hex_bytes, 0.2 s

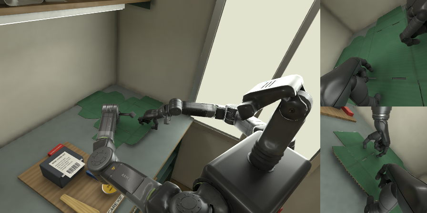R 31 752 830, -13 99 7, -97 -14 20, 29, tips 17 16 108, 16 77 108, 7 44 74, -10 41 66, -22 39 60. L -140 757 814, 0 100 2, 4 2 -100, 40, tips 11 -11 119, 15 -87 122, 6 -44 75, -10 -40 66, -21 -39 60. Base. Camera 1621, 8 58 81, 99 -14 0

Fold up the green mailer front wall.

7D58A77377F17F97F7DAA8008008008008008008008008008008008008008008008068027FB8008008009368008008007F47FD808800800800800800800800800800800800800
